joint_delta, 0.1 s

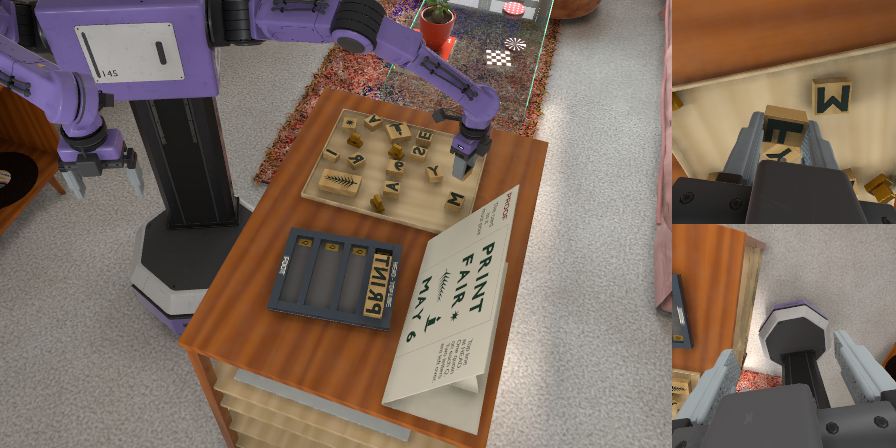R joints 133 10 60 83 107 96 -152, 489 0 340, 0 0 -100, 0 -100 0, 94. L joints 123 46 -56 71 53 -59 -29, 253 748 82, 1 1 -100, 70 -71 0, 39. Torso joints 722. Base. Camera 1226 341 1156, -61 6 -79, 8 100 1

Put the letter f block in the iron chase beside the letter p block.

R500501500501500499501500 L504406546583485543443490 B500500500
